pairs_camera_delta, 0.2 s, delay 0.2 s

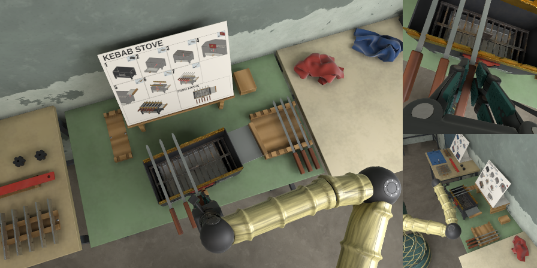R 0 223 995, -17 -14 98, 92 -37 11, 15. Base. Camera 1221, 0 -29 -96

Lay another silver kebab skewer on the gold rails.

position x=+0 y=+4 z=+13 rotation rx=+0.3 ry=-0.3 rz=+0.1 grip=-15 | base forward=+0 left=+0 turn_left=+0.0
